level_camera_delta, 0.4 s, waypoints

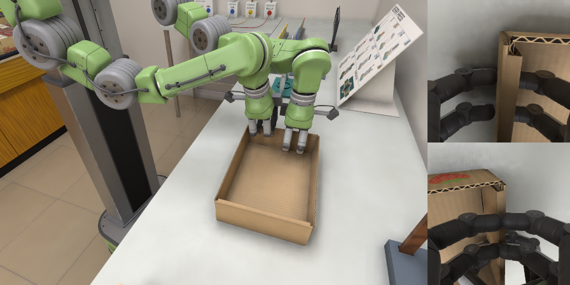R 134 407 572, 28 92 27, 32 -35 88, 0, tips 18 -3 126, 18 9 127, -18 6 131, -18 -6 131. L 209 461 550, 0 100 -1, -32 -1 -95, 9, tips 19 16 127, 18 -9 130, -18 -11 126, -18 13 125. Base. Camera 1319, -2 62 78, 100 3 0

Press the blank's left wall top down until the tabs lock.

R496518498499500500500t500498504i500488500m500492496r500508496 L502500500500502501491t500493500i500511495m500504501r500494501 B500500500
